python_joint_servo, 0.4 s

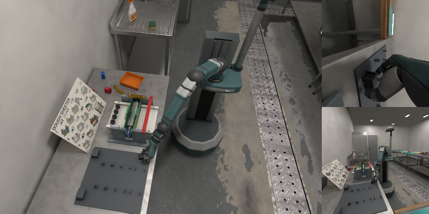R joints 32 62 70 -7 -58, 711 -427 33, 13 -68 -72, 98 19 0, 24, tips 15 20 124, 15 74 125, 6 43 71. Torso joints 645. Base. Camera 1241 -261 1305, -59 -7 -80, -14 99 2
arm.servo_j([0.554, 1.084, 1.221, -0.118, -1.012])
arm.gripper.move(0.024)
arm.move_thumb(0.015, 0.020, 0.124)
arm.move_index(0.015, 0.074, 0.125)
arm.move_middle(0.006, 0.043, 0.071)
torso.move(0.645)
base.move(0.000, 0.000, 0.000)

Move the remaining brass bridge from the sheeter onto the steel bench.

arm.servo_j([0.555, 1.033, 1.241, -0.088, -1.013])
arm.gripper.move(0.025)
arm.move_thumb(0.015, 0.018, 0.124)
arm.move_middle(0.006, 0.044, 0.074)
